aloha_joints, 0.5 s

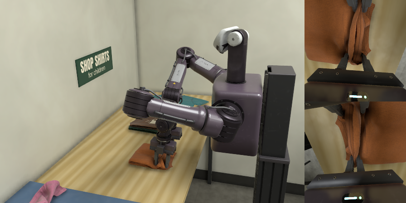R joints 115 25 -119 125 -62 8 99, 350 -77 808, -1 0 -100, 100 -5 -1, 8. L joints 109 20 -114 124 -67 0 98, 357 50 803, 10 0 -99, -99 6 -10, 41. Torso joints 612. Base. Camera 2 1158 1539, 31 -89 -35, -95 -32 -4
[1.907, 0.356, -1.988, 2.167, -1.170, -0.005, 1.703, 0.37, 2.001, 0.430, -2.085, 2.184, -1.084, 0.142, 1.735, 0.07, 0.612, 0.000, 0.000, 0.000]

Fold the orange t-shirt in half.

[1.898, 0.353, -1.995, 2.155, -1.165, -0.012, 1.694, 0.37, 2.000, 0.430, -2.085, 2.183, -1.083, 0.142, 1.734, 0.05, 0.612, 0.000, 0.000, 0.000]
